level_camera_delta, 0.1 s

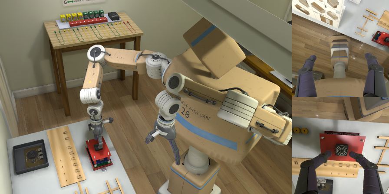R -188 1157 1061, 0 100 1, 43 0 -90, 46, tips 0 -32 146, 0 31 146. L 106 862 757, 0 100 0, -74 0 67, 126, tips 0 75 146, 0 -74 147. Base. Camera 2095, 3 62 78, 100 -5 0

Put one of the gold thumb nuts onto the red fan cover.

R496493524500479500501t500500500i500500500 L500500500500500500500 B500500500
